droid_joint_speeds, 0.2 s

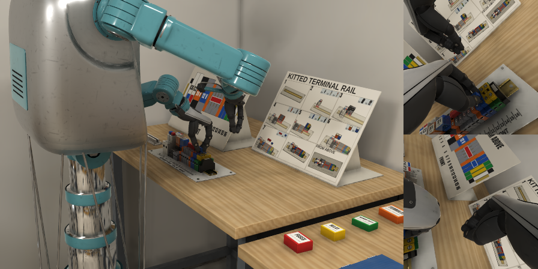R joints 64 28 -87 98 40 -53 40, 469 -25 947, 0 0 -100, 76 65 0, 0, tips 12 41 123, 22 47 125, 3 50 126. L joints 13 6 -54 107 -20 -86 54, 370 9 892, 2 0 -100, -100 -2 -2, 4, tips 15 -37 124, 21 -56 126, 4 -56 125. Torso joints 420. Base. Camera -446 -1428 1402, 48 84 -27, 87 -50 0

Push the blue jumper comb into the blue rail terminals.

[0.00, 0.00, 0.00, 0.00, 0.00, 0.00, 0.00, 1.00, 0.000, 0.000, 0.000, 0.000, 0.000, 0.000, 0.000, 0.000, 0.000, -0.03, 0.01, -0.01, -0.05, -0.02, 0.07, 0.03, 1.00, 0.000, 0.000, 0.000, 0.000, 0.000, 0.000, 0.000, 0.000, 0.000, 0.000, 0.000, 0.000, 0.00]
